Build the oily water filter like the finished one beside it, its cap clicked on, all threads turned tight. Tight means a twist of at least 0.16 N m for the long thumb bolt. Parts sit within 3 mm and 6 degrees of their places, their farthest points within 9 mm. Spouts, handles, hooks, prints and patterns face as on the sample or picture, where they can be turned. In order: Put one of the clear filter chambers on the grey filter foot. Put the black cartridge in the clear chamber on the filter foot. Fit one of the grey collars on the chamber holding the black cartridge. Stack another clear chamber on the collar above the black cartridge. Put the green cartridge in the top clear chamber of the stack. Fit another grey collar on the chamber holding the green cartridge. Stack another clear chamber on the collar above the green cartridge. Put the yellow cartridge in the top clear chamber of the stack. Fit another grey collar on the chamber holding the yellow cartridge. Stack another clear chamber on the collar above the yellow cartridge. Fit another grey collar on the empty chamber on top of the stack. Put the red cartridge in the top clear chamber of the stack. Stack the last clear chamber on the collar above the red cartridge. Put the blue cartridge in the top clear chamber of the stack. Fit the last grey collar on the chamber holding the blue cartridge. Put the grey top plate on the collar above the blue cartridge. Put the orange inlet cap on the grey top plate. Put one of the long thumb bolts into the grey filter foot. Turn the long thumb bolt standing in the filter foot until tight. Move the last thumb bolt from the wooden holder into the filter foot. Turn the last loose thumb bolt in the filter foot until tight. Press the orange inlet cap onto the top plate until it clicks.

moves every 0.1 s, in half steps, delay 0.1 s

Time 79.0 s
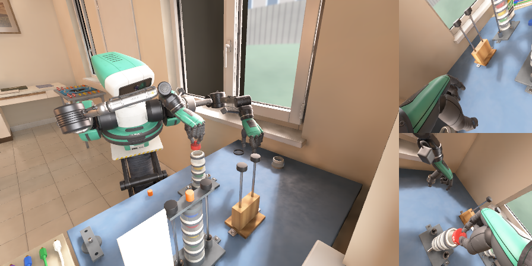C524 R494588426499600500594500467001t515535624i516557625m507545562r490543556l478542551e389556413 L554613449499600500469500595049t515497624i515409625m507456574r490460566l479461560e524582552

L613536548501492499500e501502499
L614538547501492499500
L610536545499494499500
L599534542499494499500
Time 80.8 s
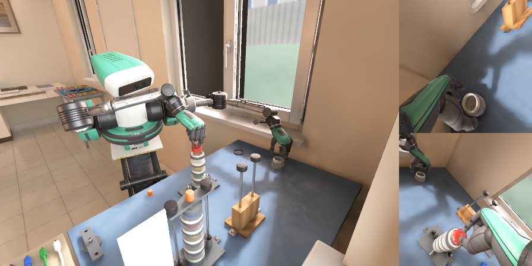C524 R495591426500600500585500448001t515535624i516557625m507545562r490543556l478542551e391554415 L592633465500600500461500592049t515497624i515409625m507456574r490460566l479461560e526582548

R500530500e503502500 L497522500t500497500i500503500
R499528499e499504499 L499512499t500491500i500508500
R499524501 Lt500497500i500502500
R499516501 L500500500500498500500t500495500i500505500m500500499r500500499l500499499
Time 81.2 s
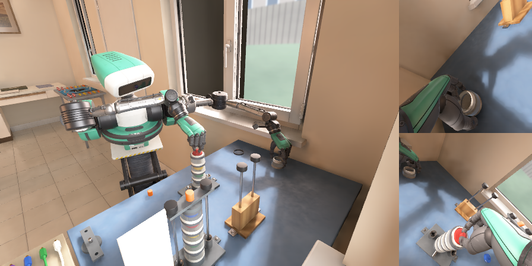C524 R495597426500600500580500440001t515535624i516557625m507545562r490543556l478542551e392554415 L592638465500600500461500592044t515493624i515413625m507456574r490460566l479461560e526582548

Lt500499500i500502500m499500500r500501500l500499500
Lt500496500i500505500
L499500501500498500500t500496500i500505500m500500501r500500501
hold
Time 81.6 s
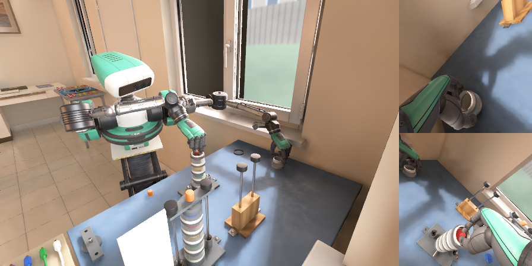C524 R495600426500600500580500440001t515535624i516557625m507545562r490543556l478542551e392555415 L592638465500600500460500592038t515489624i515417625m506456574r490460566l479460560e526582548

Lt500499500i500502500
Lt500495500i500506500m500500499r500500498l500500499
Lt501491499i501510499m500500497r500500497l500500497
Rt502507498i501494498 L500496500t501490499l501500497
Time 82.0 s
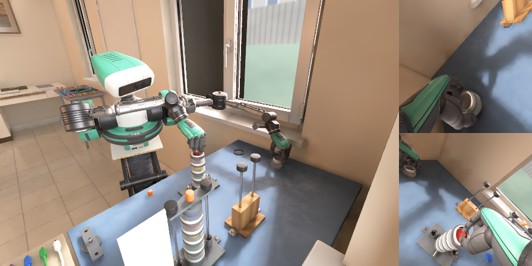C524 R495600426500600500580500440001t515535624i516557625m507545562r490543556l478542551e392555415 L592638465500600500459500591035t515488624i515419625m506456574r490460565l478460559e526582548

Rt500502499i500498499 L500486500t501489499i501511499m500500497r500500497
R500498500500498500500t500499500i500501500 L494472497m500500497r500500497l501499498
Rt500499500i500501500 L467452487500502500500t500489499m500500497r500500497l500500498
R497498500500500500500t500498500i500502500 L435438473500504500500m500500497r500500497l500500498
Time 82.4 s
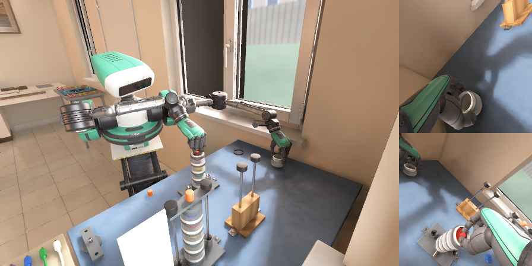C524 R495600426500600500580500440003t515534624i516558625m507545562r490543556l478542551e392555415 L591635465500600500459500591034t515488624i515420625m506456570r490460562l479460556e526582549

R497500500 L410436461500506500500m500500497r500500497l500500498e489504524
L397442456500508500500e492506518
R500500500 L393444455499508501500m500500497r500499497l500499498e494506511
R500496500t500496500i499503500 L394444456499508501500
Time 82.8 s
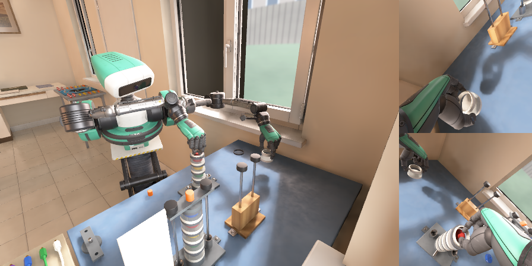C524 R494600426500600500580500440005t515533624i516560625m507545562r490543556l478542551e392556415 L572622457501600500463500593034t515487624i515420625m506456566r491460559l479460553e524582553

R496478493i499505500m500500502r500499502l500499501 L394446456501508501500m500500497l500499498
R488460478t500496500i499506500m500499507r500498506l501498505 L393446455501508501500m500499498r499499499
R472476447t500498501m500499505r500498504l500498504 L393446455500508503500
R459508418m500499507r500497504l501498506 L393446455499508501500
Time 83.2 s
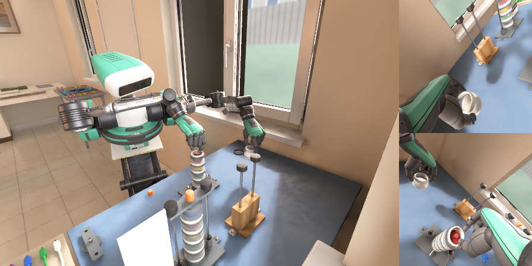C524 R493595423500600500580500440011t515529624i515565625m507544567r490541559l478541554e391554415 L551611448500600500468500595035t515487624i515420625m506455563r490459557l478459551e524582552

R451532400m500500505r500498504e440522465 L391446453501508501500r500498499
R450536399m499500505l501499504 L393446455501508501500
R450536399 L394444456500508503500
R450536402m500500502r500500502 L394444456499508501500
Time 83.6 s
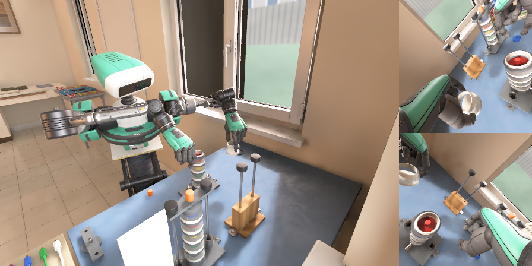C524 R483601403500600500580500440012t515528625i515566625m506544573r490539564l479539559e380558408 L528600439500600500473500596035t515487624i515420625m506455563r490457556l478459551e528579544

R450536402r500501501 L394446456499508501500e518470426
R451536400m500500501r500501501 L394446456501508501500e516464420
R451536400r500501501 L398448458501508501500
R451540403500502500500 L407456461500506500500
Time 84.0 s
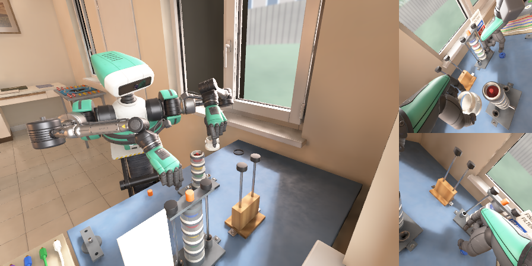C524 R473608382500600500580500440012t515528625i515566625m506543574r490540565l479539559e369565404 L507589430500600500478500598035t515487624i515420625m506455563r490457556l478459551e532574530

R454546409 L433476472499504501500
R461554419e483520494 L462496486e498482477
R472568444e486532494 L486506497
R484574468e492538494
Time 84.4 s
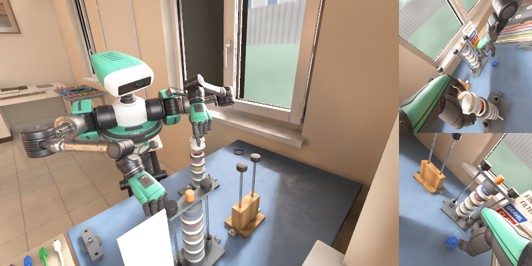C524 R465619364500600501580501440012t515528625i515566625m506543574r490540566l479539559e363571402 L494585425500600500481500598035t515487624i515420625m506455563r490457556l478459551e532569517

R492566488 L500500500
R499542496
R501518501
R500506503
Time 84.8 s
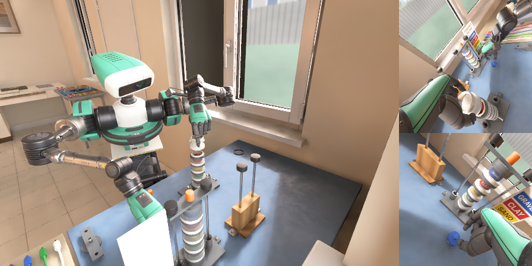C524 R463630361500600501580500440012t515528625i515566625m506543574r490540566l479539559e362577401 L494585425500600500481500598035t515487624i515420625m506455563r490457556l478459551e532569517

hold
hold
hold
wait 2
R500518500 L499514501
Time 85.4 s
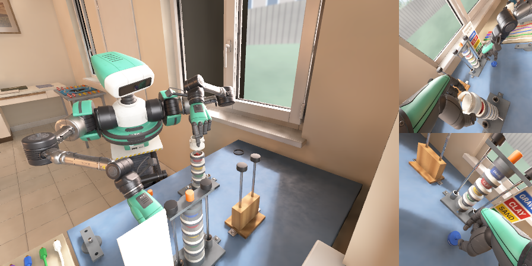C524 R463631361500600500580500440012t515528625i515566625m506543574r490540566l479539559e362578401 L494585425500600500481500598035t515487624i515420625m506455563r490457556l478459551e532569517

R500536500 L497530503
R500542500 L497538503
R500532500t500504500i500498500 L499534501
R499520501t500506500i500496501 L499526501e501504507
